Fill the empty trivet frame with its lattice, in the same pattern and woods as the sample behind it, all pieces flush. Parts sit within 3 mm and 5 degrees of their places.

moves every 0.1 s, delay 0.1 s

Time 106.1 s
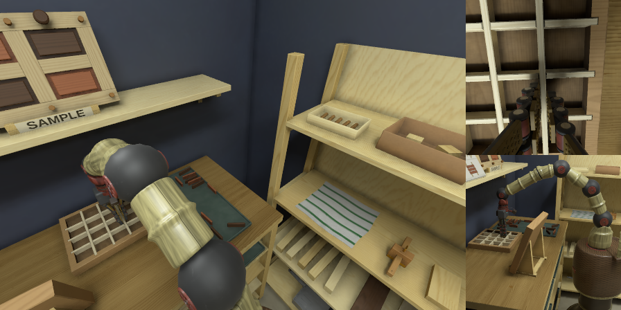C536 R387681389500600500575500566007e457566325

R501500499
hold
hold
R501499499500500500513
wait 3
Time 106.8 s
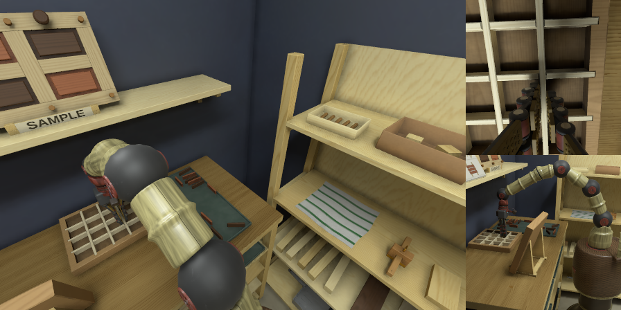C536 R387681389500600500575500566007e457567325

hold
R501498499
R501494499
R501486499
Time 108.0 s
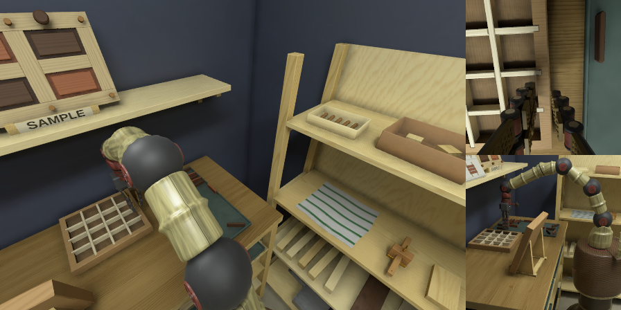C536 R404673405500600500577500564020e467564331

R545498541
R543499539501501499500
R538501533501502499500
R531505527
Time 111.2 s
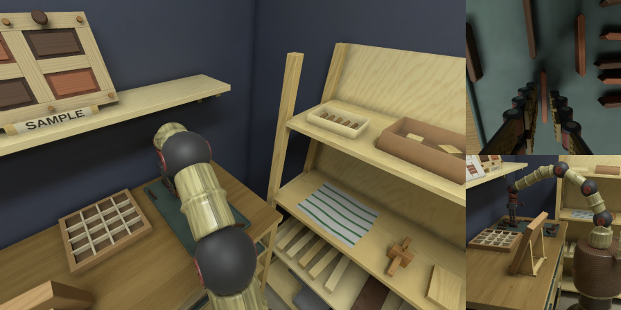C536 R432684430500600500578500562009e475571345

hold
hold
hold
hold
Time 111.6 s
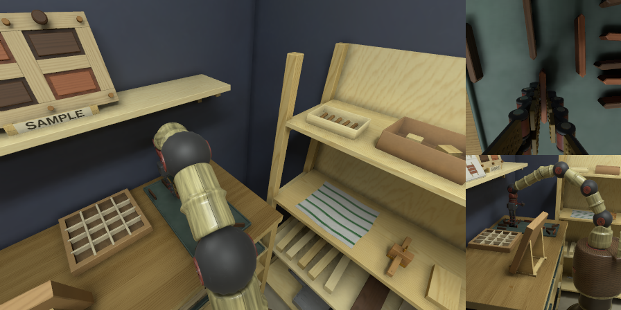C536 R431684430500600500578500562007e475571345

R500494499
R500488499
R501482499
R501479498
R498480496
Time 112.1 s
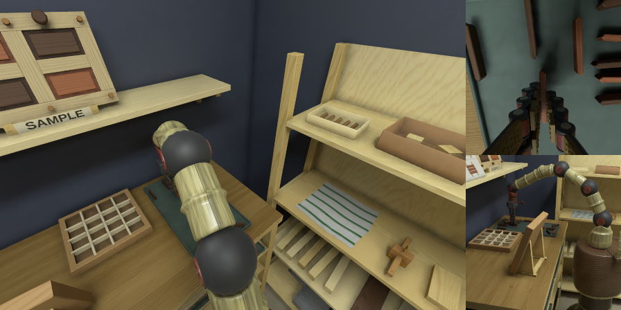C536 R432679430500600500578500562007e476569343

R493482493501498501500
R484486484501494501500
R472490473501491501500
R461494463501488501500
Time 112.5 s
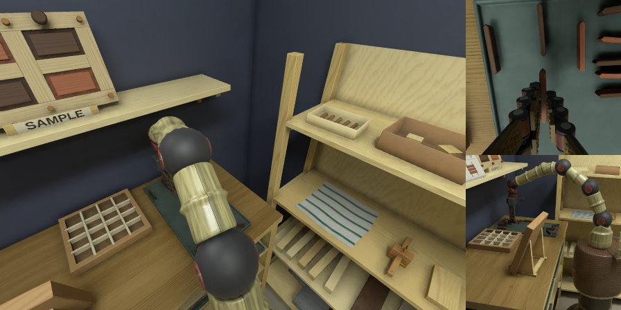C536 R428673427499600501576500565007e475566340

R454496456501485501500
R451497453501484502500
R450498452501483502500
R450499452500483502500
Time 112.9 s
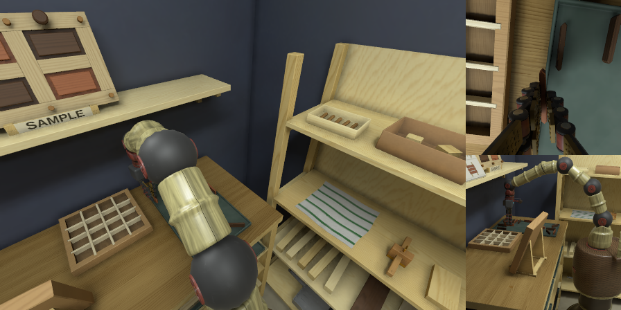C536 R409672410497600503561499579007e469562330

R450499453500484502500
R449498453500484502500
R449498453500483502500
R450498454500484503500
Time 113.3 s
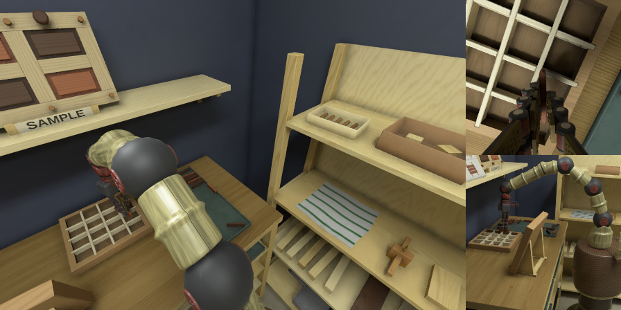C536 R387672390495600503540499592007e461562322

R452499456500484503500
R458498460500486503500
R466499467499488502500
R474501475499491502500
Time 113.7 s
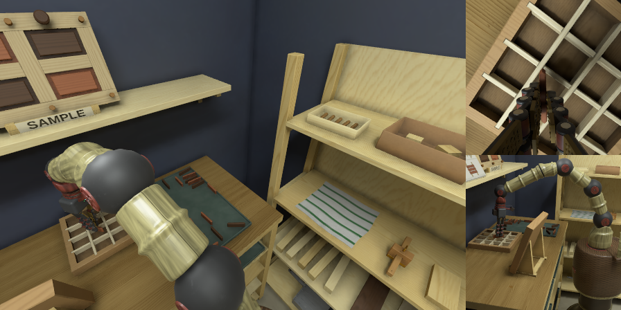C536 R367672371492600502517499599007e453563315

R483503484500494503500
R491501492
R499499497
R501498500
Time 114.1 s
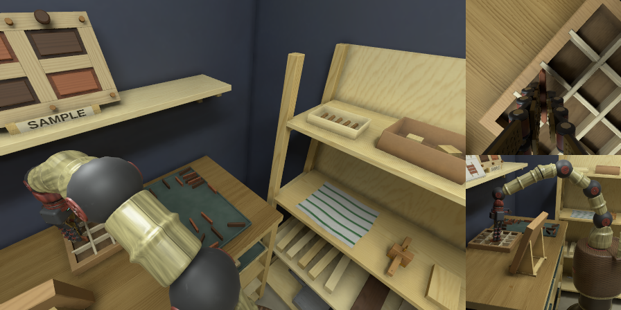C536 R358673363489599501508500600007e450565312

hold
hold
hold
hold
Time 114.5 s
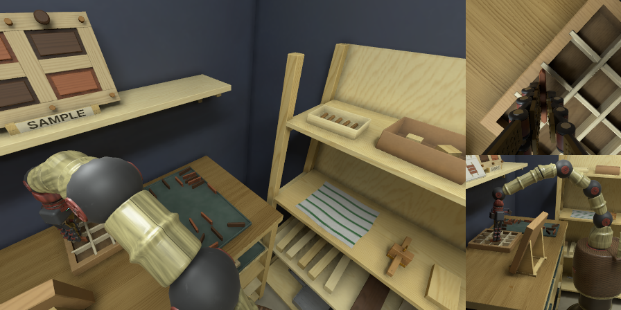C536 R358673363489599501508500600007e450565312

R503499501
hold
R502498501
hold
hold
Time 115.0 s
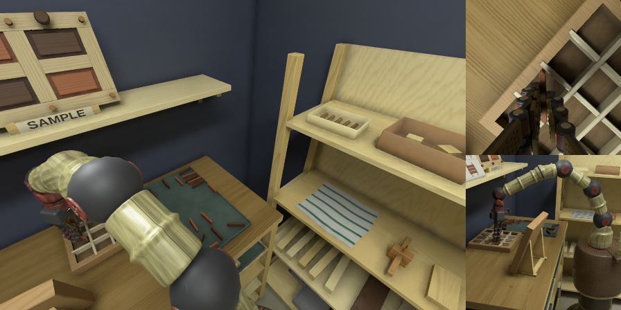C536 R358673364489599501508500600007e450565313

R501499500
R501501500
R501503500
R502504500
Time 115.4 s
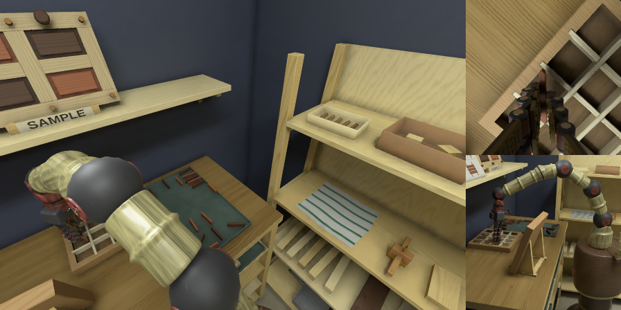C536 R358674364489599501508500600007e450565313

R503504500
R504502500
R505501500
R503500500500500497500
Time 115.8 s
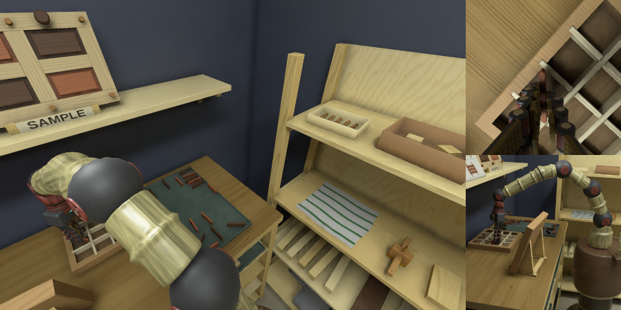C536 R359676364489599501508500600007e450565313

R501501500499500494500
R500503500499500493500
R500504500499500494500
R500504500500500496500
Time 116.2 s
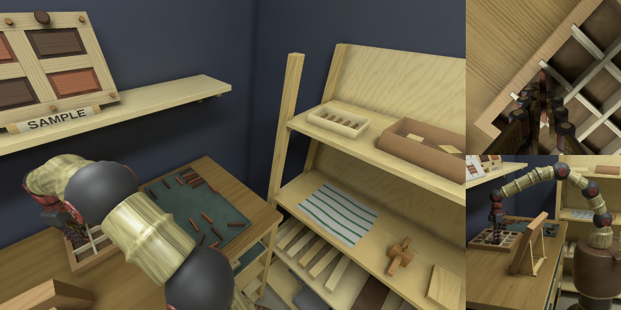C536 R359677364497600500508500600007e445569314

R500503500500500498500
R500502500500500499500
R501502500
R501503500
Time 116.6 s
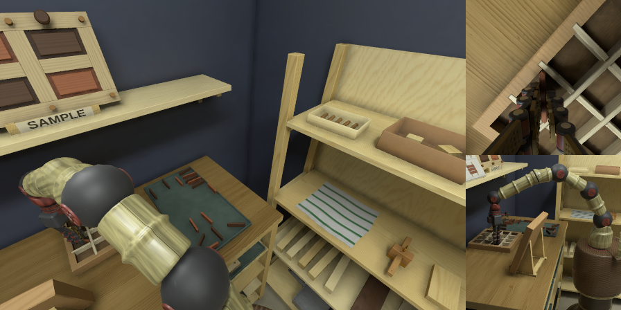C536 R358679364500600500508500600007e443571315

R501503500
R501502500
hold
hold
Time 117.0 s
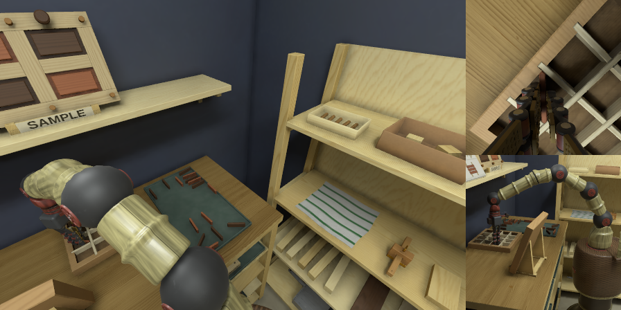C536 R358681364500600500508500600007e443572315

hold
R502498500500500500510
R502498500500500500506
hold
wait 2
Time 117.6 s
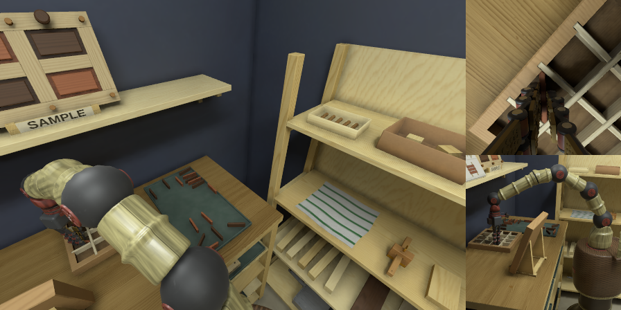C536 R358681364500600500508500600011e443571315

hold
R501496499
R501490499
R502484501
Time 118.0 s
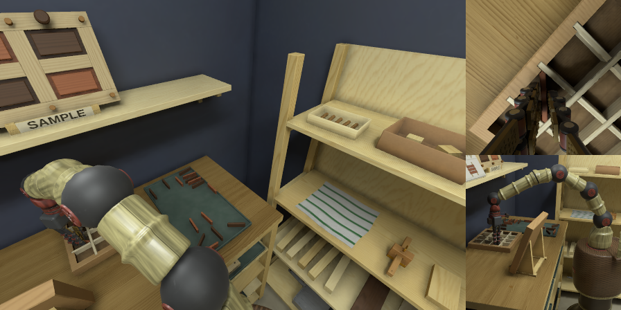C536 R358681364500600500508500600012e443571315

R505481506500502500500
R512485514500505500500
R523489526500509500500
R535493535500513500500
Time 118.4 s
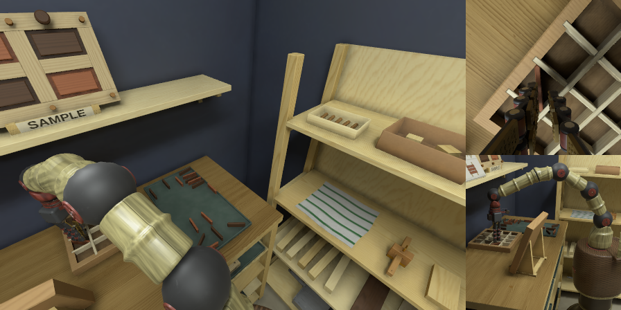C536 R360675367500600500511500599013e445569316

R547495539500518500500
R555498540500521500500
R556498541500521500500
R553498544500521500500
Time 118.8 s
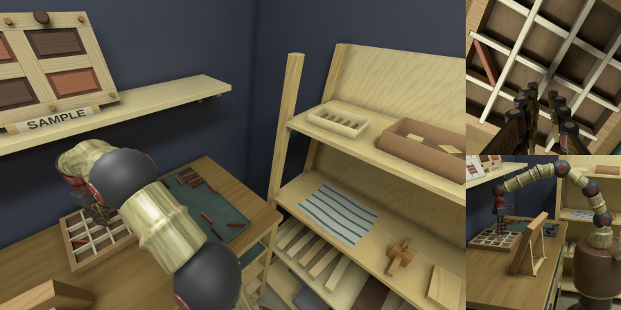C536 R378673383500600500535500594013e455565321

R545499550500520499500
R537499556501517499500
R527501560501514499500
R519502557501512499500
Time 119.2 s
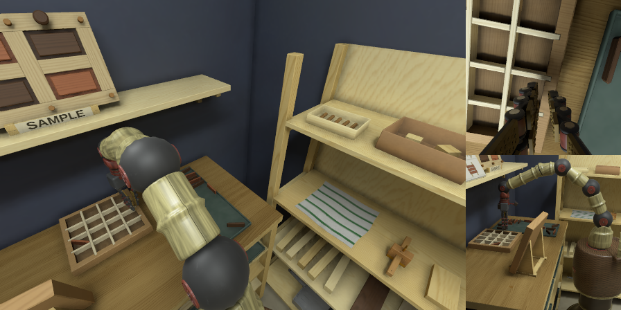C536 R398673404499600499561501580013e462566331

R512505548501509500500
R507507537501506500500
R504508523501504500500
R502507512
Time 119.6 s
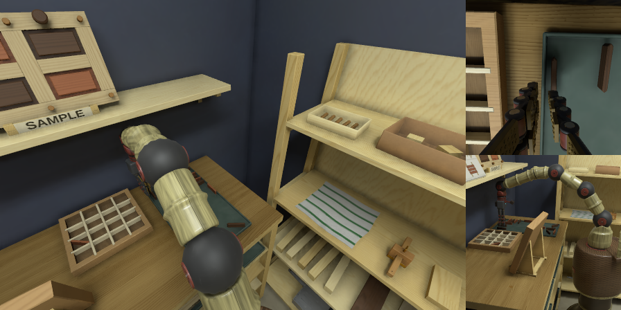C536 R404676426500600499572501569013e462577345

R501503503
hold
hold
hold
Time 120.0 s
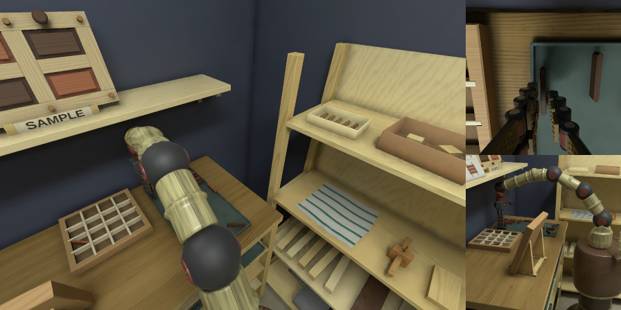C536 R404678429499600500573501569013e462578346

hold
hold
R499498498
R499498497
hold
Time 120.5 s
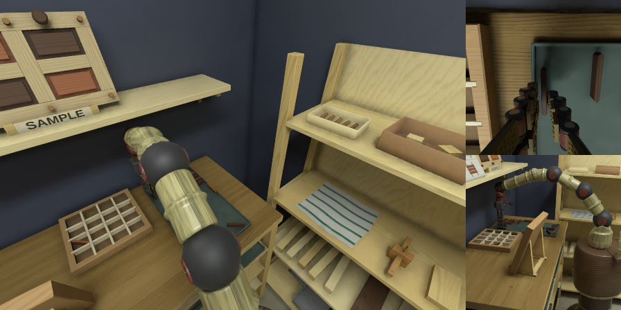C536 R404678428500600500572500569013e462578346

hold
R501498499500500500507
R501502499500501500500
R502506499
R502508498
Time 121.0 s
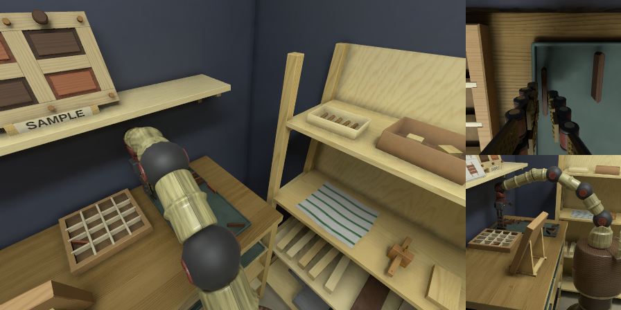C536 R404679429500600500573500568013e462578346

R501506498
R500505498
R500505499
R500503499
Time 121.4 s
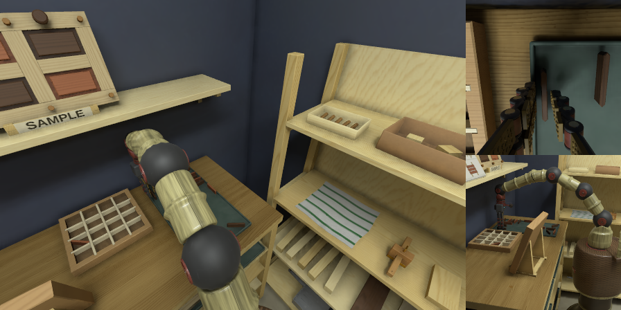C536 R404683428500600500573500568020e461580346

hold
hold
hold
hold
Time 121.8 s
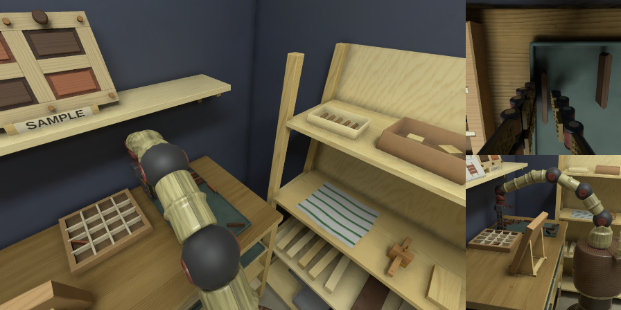C536 R404684429500600500573500568020e461580347

hold
R501498499500500500480
hold
hold
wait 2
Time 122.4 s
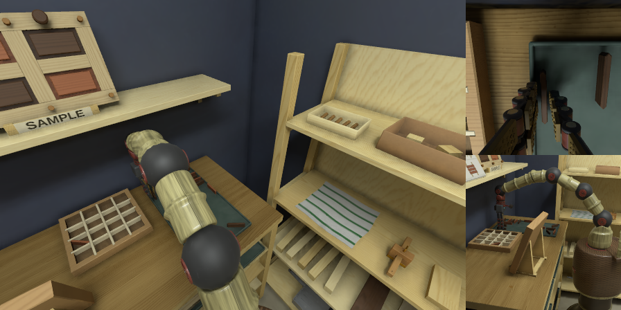C536 R404684429500600500573501568008e461580347

hold
hold
hold
R500494498
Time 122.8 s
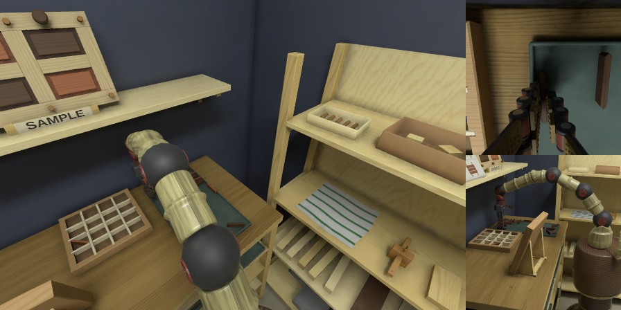C536 R404684429500600500573501568007e461580347

R500488498
R501482498
R501480499
R501481496500501500500
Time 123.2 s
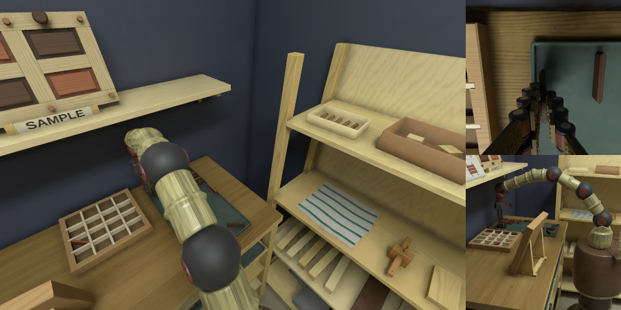C536 R404679428500600500573500568007e462579346

R501485490501501500500
R501489478502502501500
R501490464502504501500
R500490451501507501500
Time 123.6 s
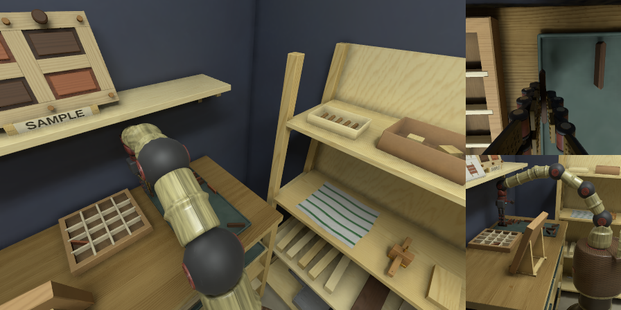C536 R404674422499600502575500566007e464573341

R497493441501508501500
R493497437501510501500
R489498436500512500500
R483498439500514500500
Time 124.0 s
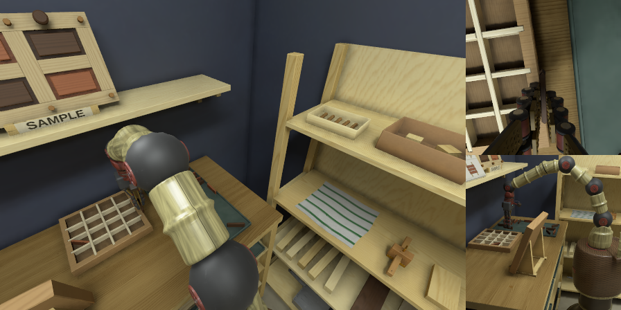C536 R402672398497600505583500556007e467560325

R475499443501517501500
R465498447501519501500
R457498453500522501500
R453499460501523501500
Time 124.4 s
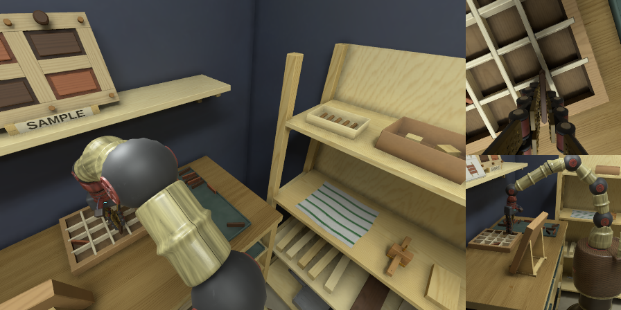C536 R389672374498600507595499532007e466556313

R454500464501522501500
R462499467501519501500
R473498469501515501500
R484499475501511501500
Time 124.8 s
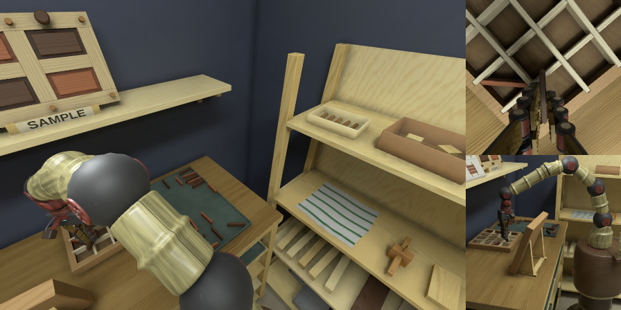C536 R372672359501600509600499502007e456559307

R492501482501507501500
R497502490501503501500
hold
R501498500500500500500
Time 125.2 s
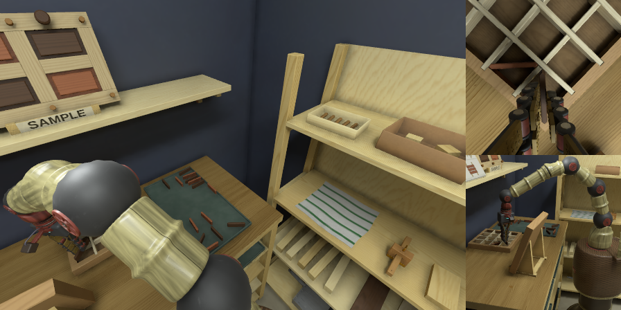C536 R368673352501599511600500493007e453559304

hold
hold
hold
hold
R502498502
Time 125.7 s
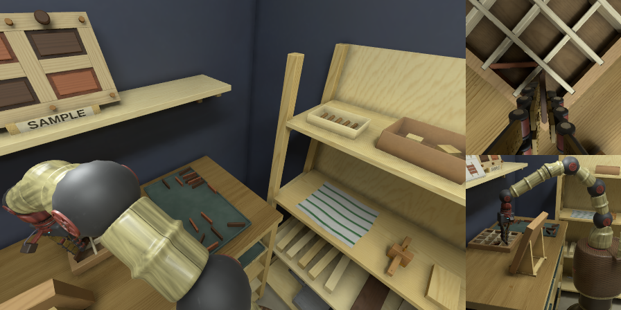C536 R368673352501599511600500493007e453559303

hold
R502499501
hold
hold
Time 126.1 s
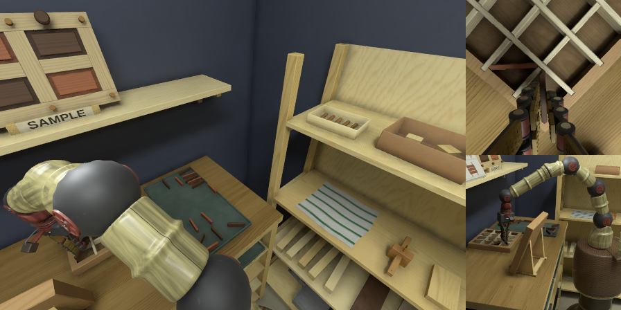C536 R368673352501599511600500493007e453560303

hold
R501500500
R501503500
R501504499
R501504498
R501502497
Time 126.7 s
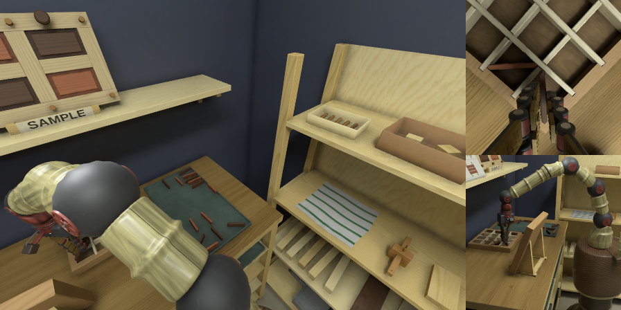C536 R368675352501599511600500493007e453560303

R502501497
R502501499497500500500
R502502500494500500500
R502504501493500501500
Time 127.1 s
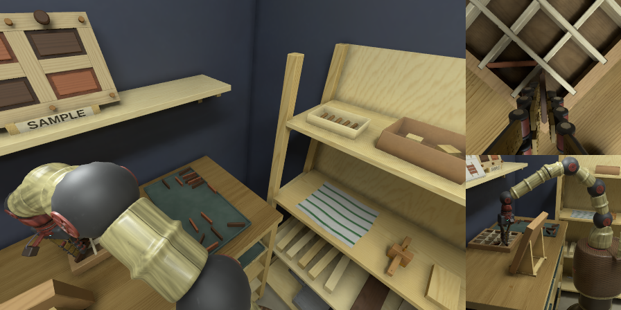C536 R367676352501599510600500493007e452560304

R502505501494500501500
R502504501495500500500
R502504500
R502504500499500500500
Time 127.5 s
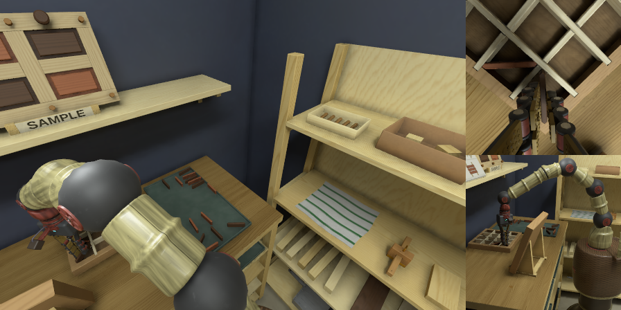C536 R368678352500600501600500493007e451562307

R502504500
R502503500
R501504500
R501503500
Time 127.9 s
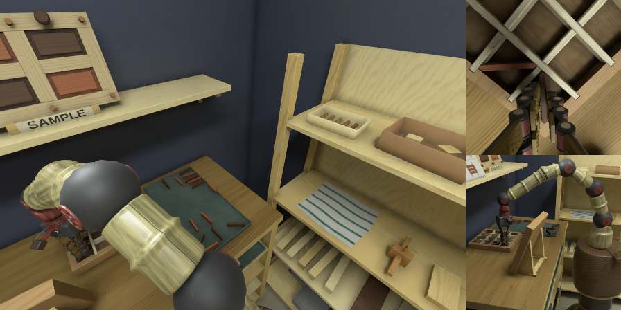C536 R368680352500600500600500493007e451563308

hold
hold
R501498500500500500510
R501498500500500500506
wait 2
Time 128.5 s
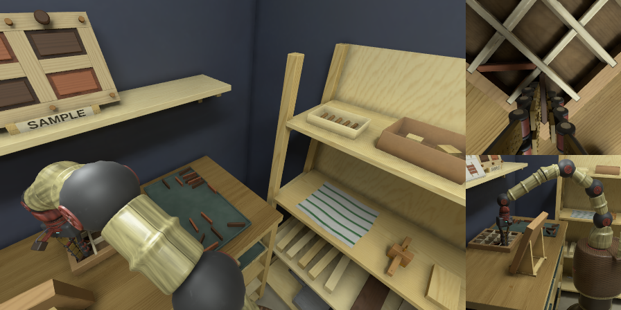C536 R368681352500600500600500493007e450564308

hold
hold
R501497500
R501491500
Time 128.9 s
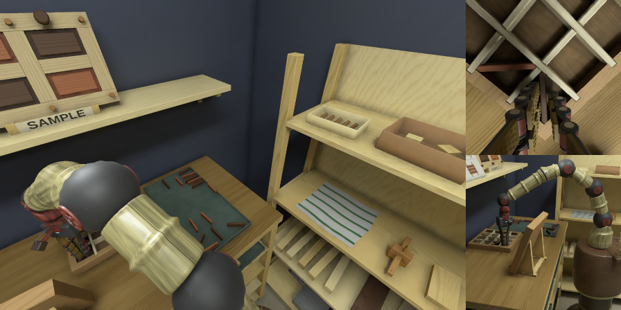C536 R368681352500600500600500493012e450564308

R502484500
R506481501
R515484502500501500500
R529488504500502500500
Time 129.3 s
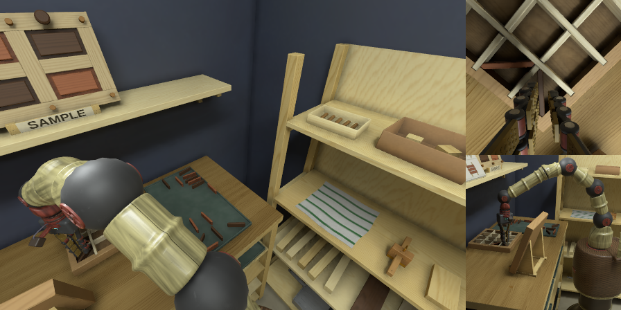C536 R371675353500600500600500492013e454560307

R543492506500503500500
R556495508500503500500
R563497508500503500500
R565498508500504500500
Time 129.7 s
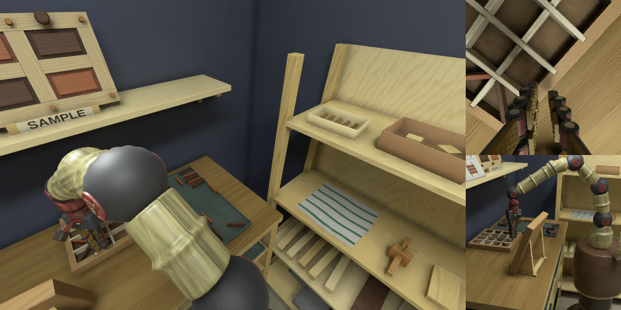C536 R389673355499600500599501489013e464554305

R565499509500504499500
R565499509500504499500
R565499509499504499500
R565498509500503499500
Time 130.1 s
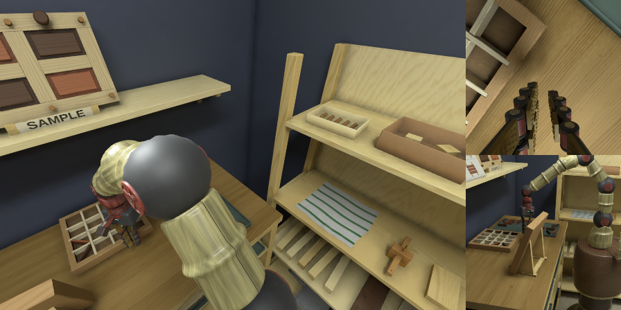C536 R419673359499600500598501482013e484546300

R565498508500503498500
R565499508500504498500
R564499509500504499500
R561499508500503499500
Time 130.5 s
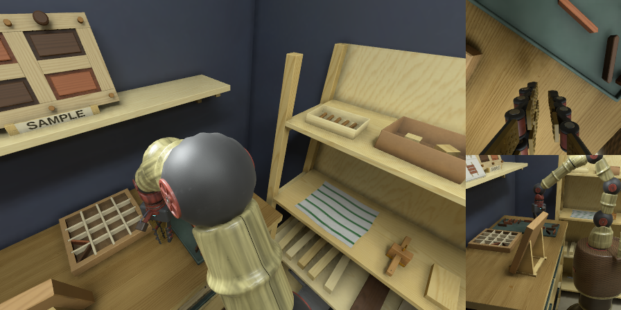C536 R447673363499600500597501477013e497543295

R556500507500503498500
R547504506500503498500
R536508505
R523510503501501499500
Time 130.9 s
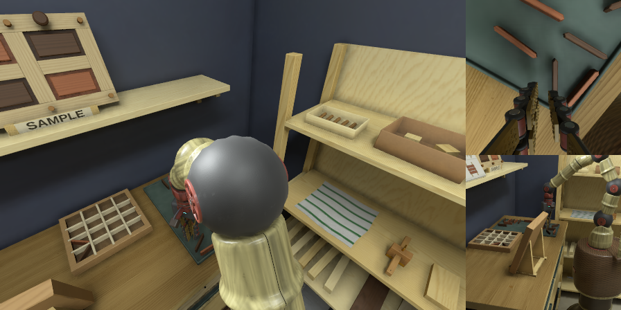C536 R465675366499600499596501473013e502542292

R512508501
R505504500
R502500500500500499500
hold
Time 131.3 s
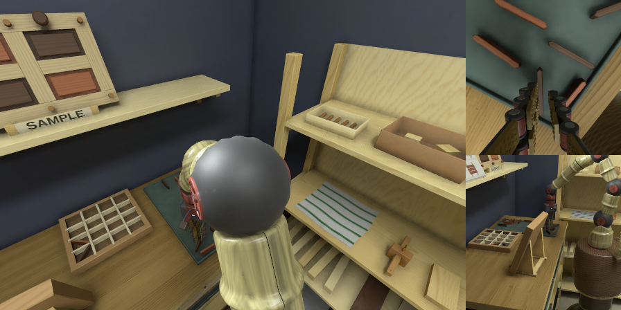C536 R470678366500600500596500472013e503543293

hold
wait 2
R500499498
hold
hold
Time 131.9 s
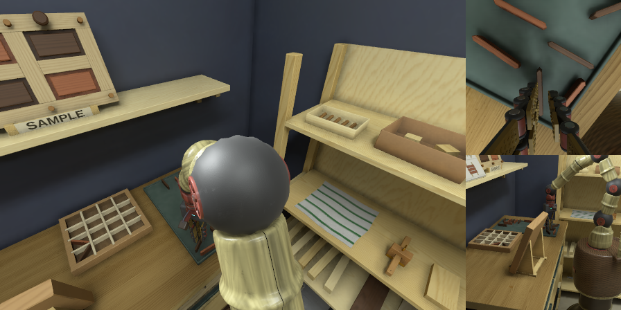C536 R470678366500600500596500472013e503543293

R500499499500500500507
R498503499
R497506499500501500500
R498507499
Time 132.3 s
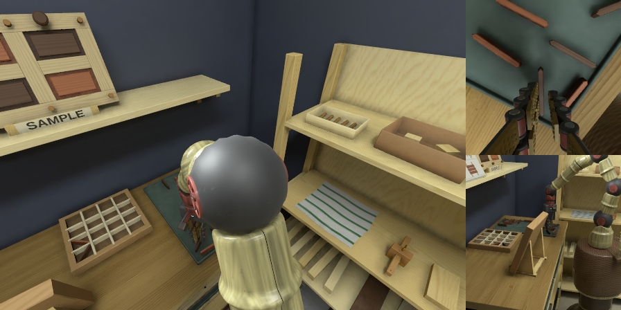C536 R469679366500600500596500472013e502543293

R500507499
R501507499
R501506499
hold
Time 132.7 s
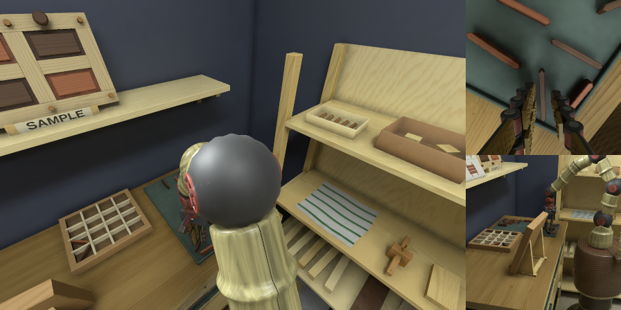C536 R469683366500600500596500472020e501544296

hold
hold
hold
R500499500500500500480
hold
